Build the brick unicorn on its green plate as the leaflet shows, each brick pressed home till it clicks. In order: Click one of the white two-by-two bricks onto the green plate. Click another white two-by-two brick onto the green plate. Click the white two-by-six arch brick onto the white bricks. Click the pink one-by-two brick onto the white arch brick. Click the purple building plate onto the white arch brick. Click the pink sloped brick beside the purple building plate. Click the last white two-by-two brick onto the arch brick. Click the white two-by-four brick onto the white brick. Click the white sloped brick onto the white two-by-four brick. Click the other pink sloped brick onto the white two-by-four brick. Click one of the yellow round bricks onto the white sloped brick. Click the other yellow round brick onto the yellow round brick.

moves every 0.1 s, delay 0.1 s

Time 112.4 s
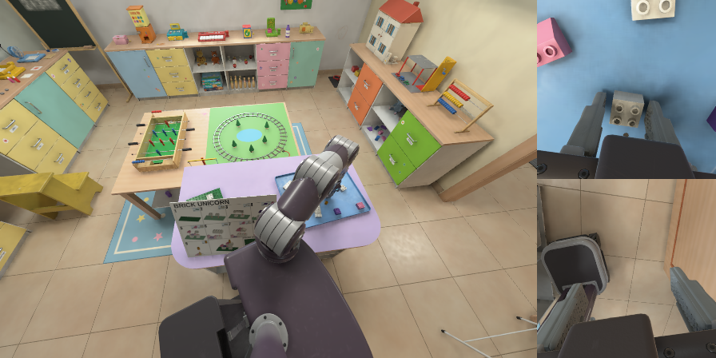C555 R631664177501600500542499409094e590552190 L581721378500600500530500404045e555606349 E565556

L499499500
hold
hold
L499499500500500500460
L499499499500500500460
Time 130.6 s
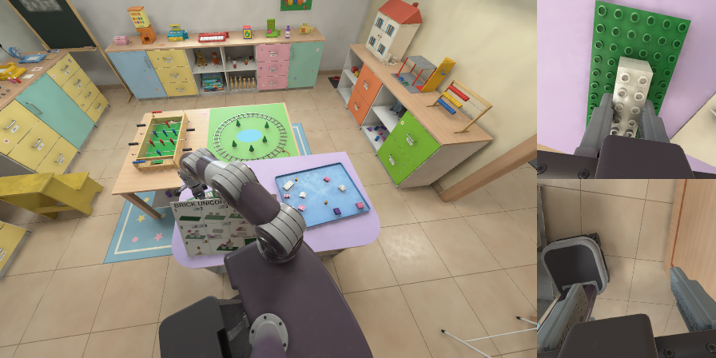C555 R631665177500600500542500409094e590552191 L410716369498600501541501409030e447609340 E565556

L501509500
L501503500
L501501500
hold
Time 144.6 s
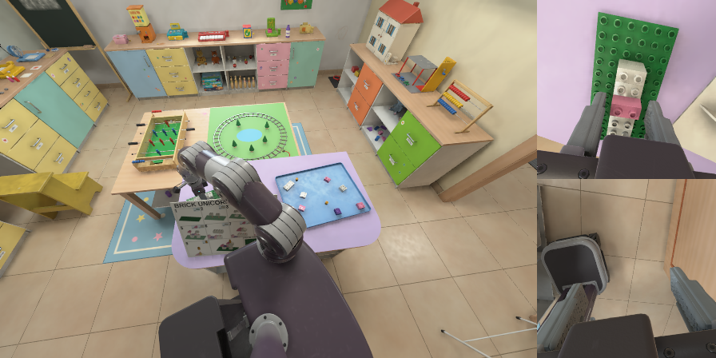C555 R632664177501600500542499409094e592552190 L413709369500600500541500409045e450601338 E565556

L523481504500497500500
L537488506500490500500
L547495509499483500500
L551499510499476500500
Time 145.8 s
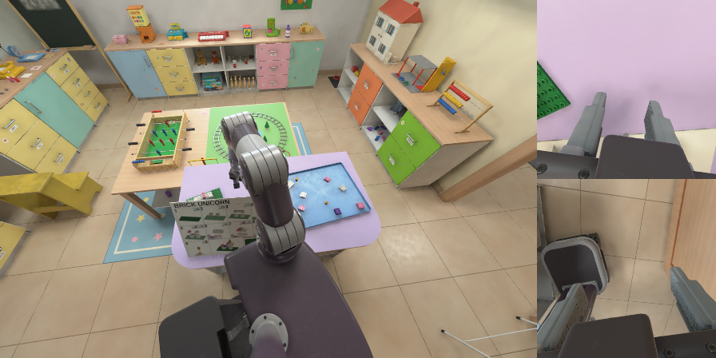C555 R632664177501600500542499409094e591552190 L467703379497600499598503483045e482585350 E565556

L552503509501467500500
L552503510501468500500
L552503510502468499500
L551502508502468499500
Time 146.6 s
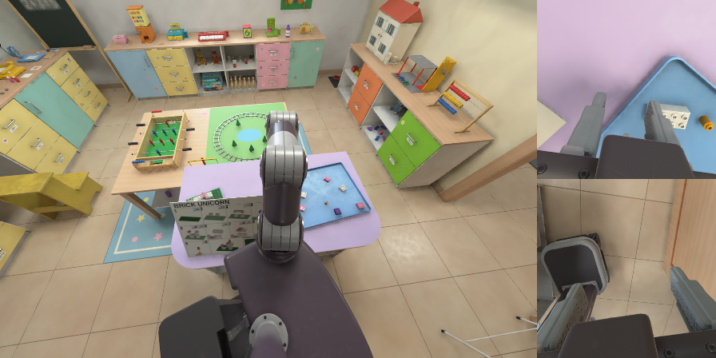C555 R632664177501600500542499409094e591552190 L511705386497600500572503570045e511587354 E565556

L526502472501476500500
L520502463501474500500
L515502456502471500500
L513502451502469500500
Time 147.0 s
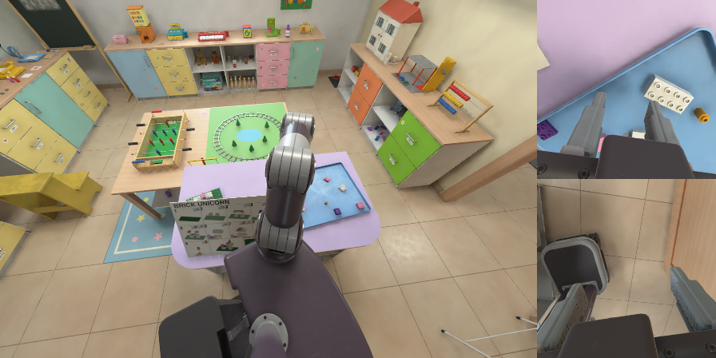C555 R631664177501600500542499409094e591552190 L523707375495600501541501591045e520585349 E565556

L512502448501469498500
L513503448499471496500
Re499500500 L512504449498473496500e517496499
Re498500500 L510506454498480496500e522500512
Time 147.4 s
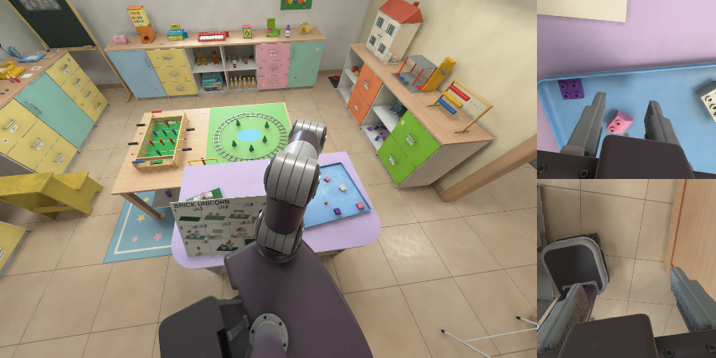C555 R631664177501600500542499409094e591552190 L529708353498600501496499600045e525583339 E565556

L508509461498488496500
L505513474499495499500
L501514488501499502500
L498509496501500502500
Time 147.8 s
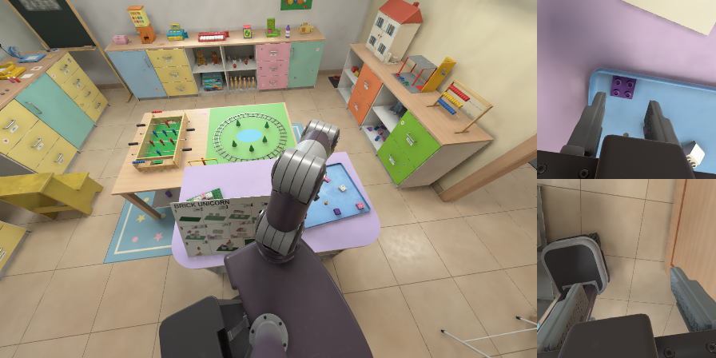C555 R631665177500600500542499409094e591553190 L533712337501600499476501597045e534586340 E565556

L498503498
hold
hold
hold
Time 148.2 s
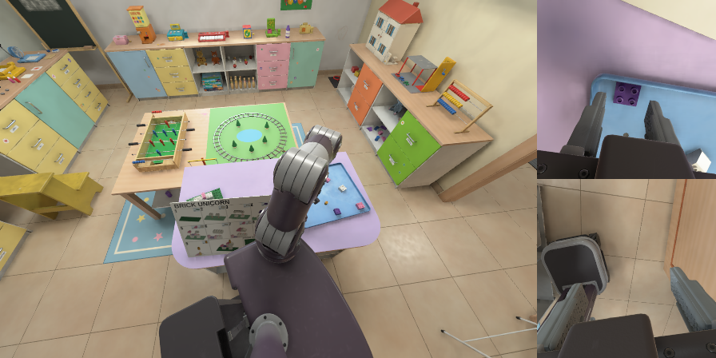C555 R631665177501600500542499409094e591553190 L533715336500600500475500597045e535589340 E565556

hold
hold
L499500501
hold
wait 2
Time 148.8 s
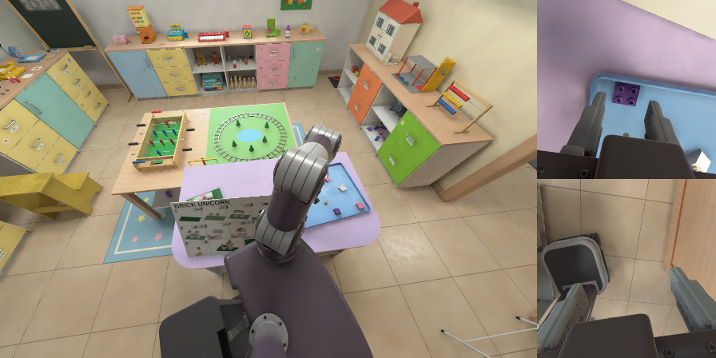C555 R631665177500600500542499409094e591553190 L533715336500600500476500597045e535589340 E565556

L499508499
L499517499
L499519500
L499515500
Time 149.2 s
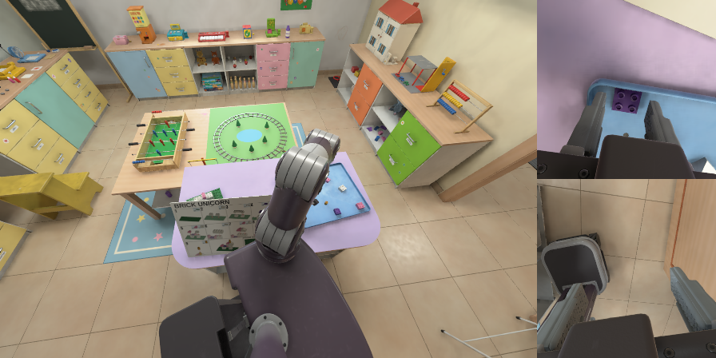C555 R631665177501600500542500409094e591553190 L533720336500600500476500597045e536593341 E565556

L500508500
hold
hold
hold
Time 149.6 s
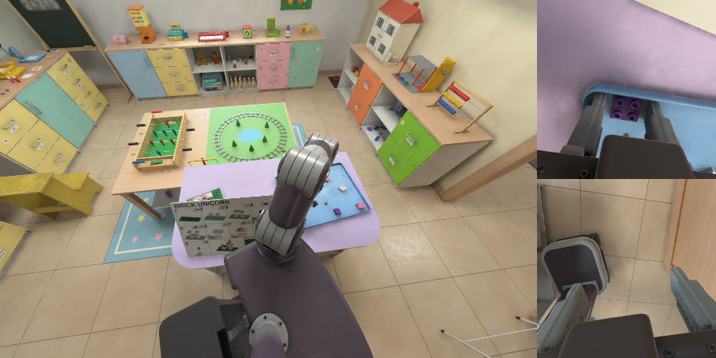C555 R631665177501600500542499409094e591553190 L533723336500600500476500597045e536597342 E565556

L499499500500500500460
L499499500500500500460
L499500500500500499460
hold
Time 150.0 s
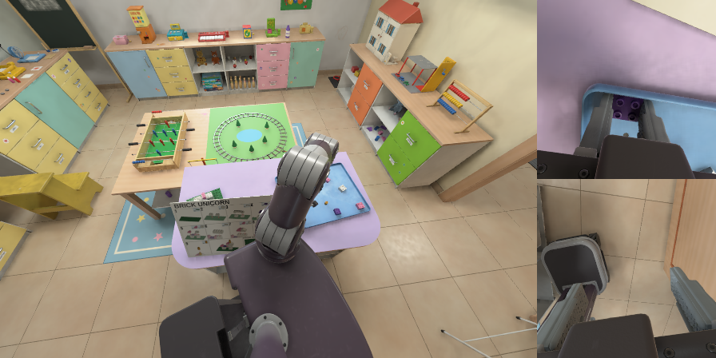C555 R631665177500600500542499409094e591553190 L533723336500600500476500597031e536597342 E565556

L499498499500500500500
L499489500500500501500
L498479502501500501500
L495476510501500501500
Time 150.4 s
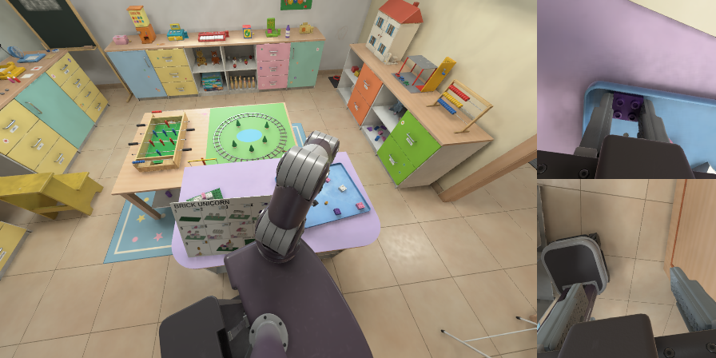C555 R631665177500600500542499409094e591553190 L533720336500600500475500597031e536595341 E565556

L492478520500499502500
L487483534
L484489545499499500500
L482493550499499498500
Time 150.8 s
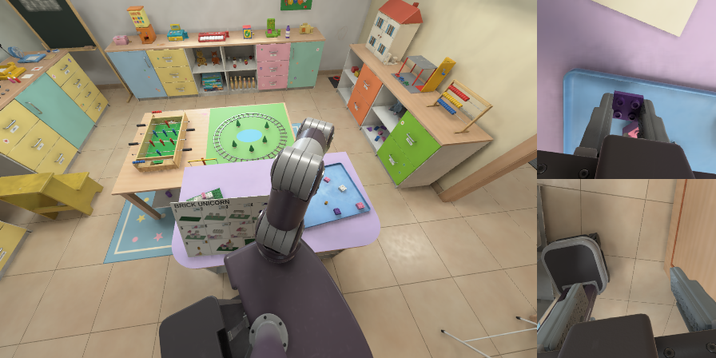C555 R631665177500600500542500409094e591553190 L529711348498600500475499597031e530586344 E565556

L481495550500498498500
L479496547500498498500
L477497542500498498500
L470496536501498499500
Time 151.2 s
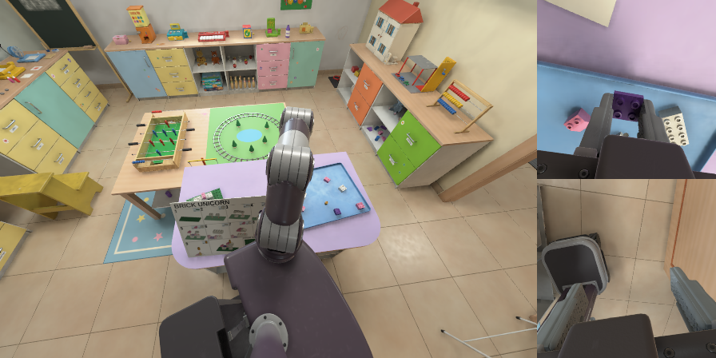C555 R632665177500600500542500409094e591553190 L521709369502600499472502596031e519584354 E565556

L463495528501498500500
L457495516501498500500
L453495505
L449495498501498501500
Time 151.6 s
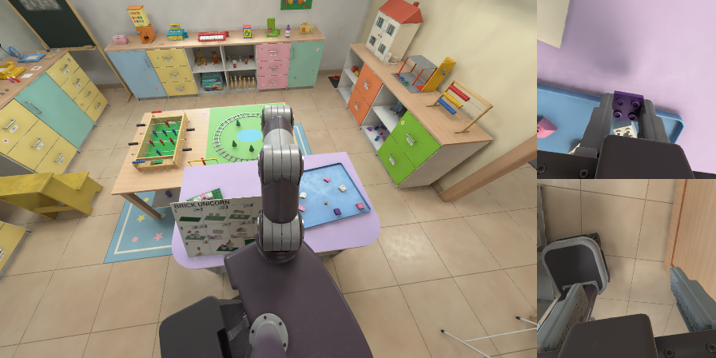C555 R632665177500600500542500409094e591553190 L504707379503600499470501595031e505585358 E565556

L447495494501498501500
L445495492501498501500
L444495491500498501500
L444495491500498501500
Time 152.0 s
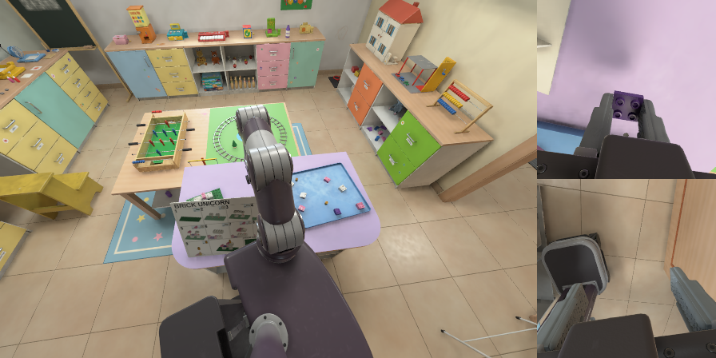C555 R632665177501600500542500409094e591553190 L482705377503600501467500594031e489583355 E565556

L445496491500498501500
L445496492500498501500
L445495492500498502500
L445495492500498502500
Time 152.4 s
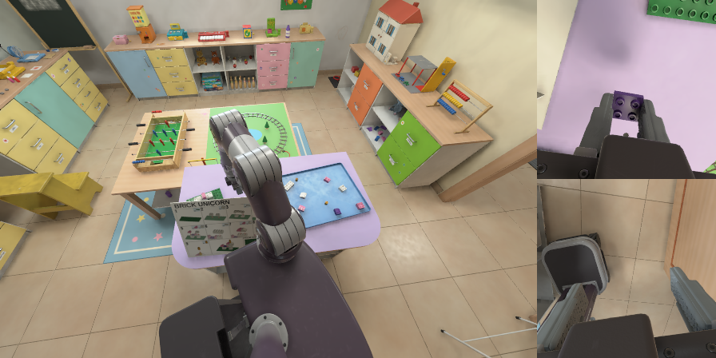C555 R632665177501600500542500409094e591553190 L458704373503600501464500593031e473583349 E565556

L445496492499498502500
L444496492499498501500
L444495492500498501500
L444496492500498502500
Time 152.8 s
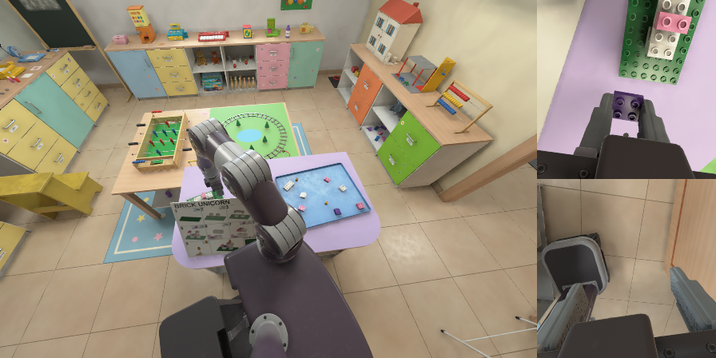C555 R632665177501600500542500409094e591553190 L434702370502600500462500592031e460586343 E565556

L446497492499498502500
L452500493
L461504494500499502500
L476509496
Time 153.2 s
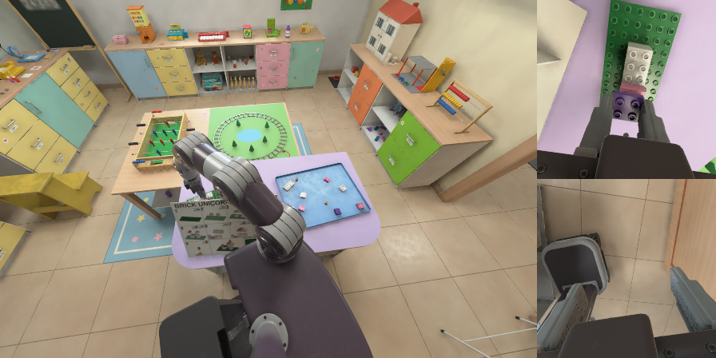C555 R632665177501600500542500409094e592553190 L412701367501600500459501591031e450593338 E565556

L490512498
L497508499
hold
L501499500
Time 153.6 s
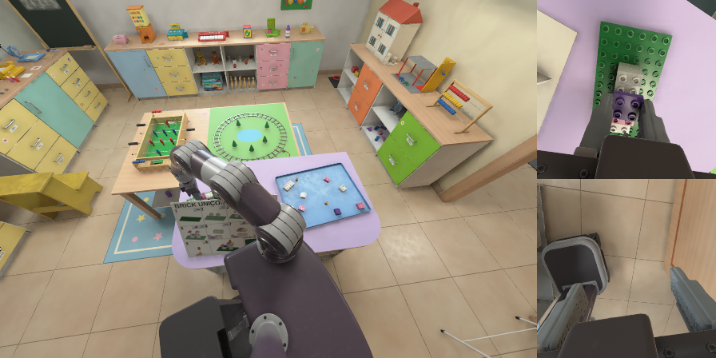C555 R632665177501600500542499409094e591553190 L407705366499600500459500591031e447599337 E565556

hold
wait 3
L502499499
hold
hold
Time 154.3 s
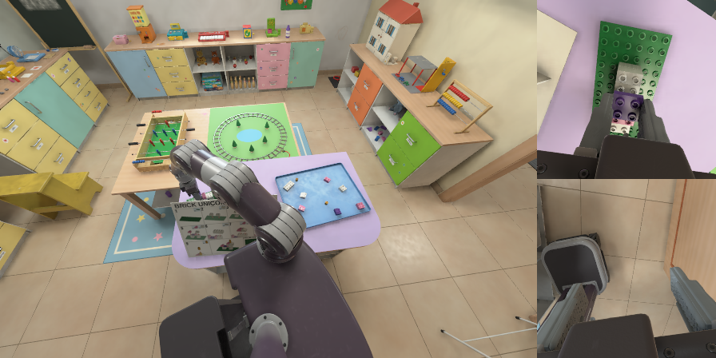C555 R632665177501600500542499409094e591553190 L408705366499600500459500591031e447599337 E565556

hold
L500502500
L500505499500500501500
L500507499
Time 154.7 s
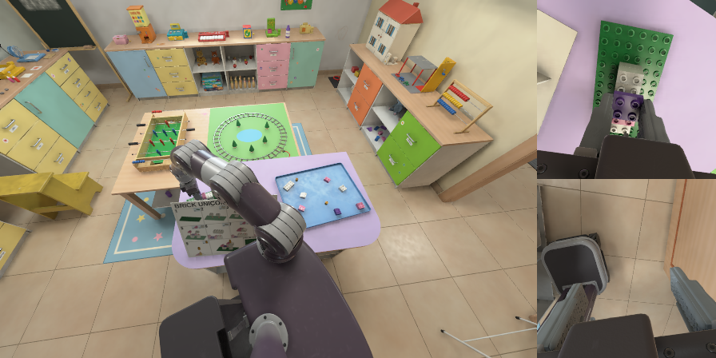C555 R632665177501600500542499409094e591553190 L408706366499600500459500591031e447600337 E565556

L501508500
L501508500
L502507500
L501505500
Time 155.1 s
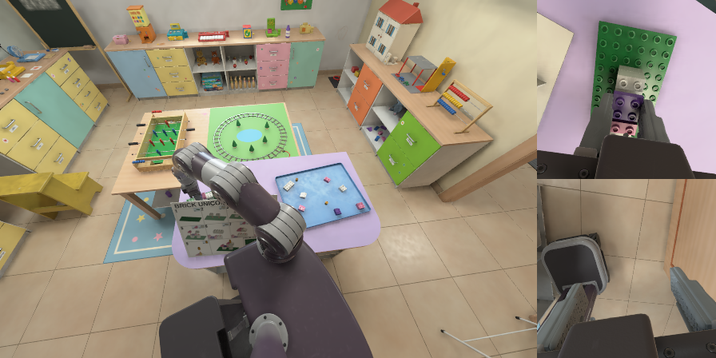C555 R632665177501600500542499409094e591553190 L408710366498600500459500591031e446603337 E565556

L501505500
L501508500
L501513499
L501514499
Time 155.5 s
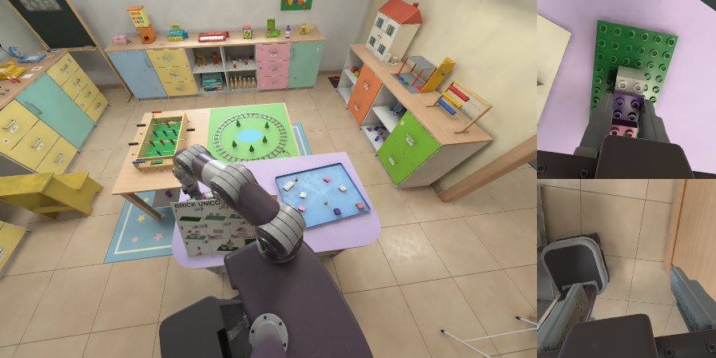C555 R632665177501600500542500409094e591553191 L407711367499600500459499591031e446605338 E565556

L501513499
L501509499
L501505499
L501504499
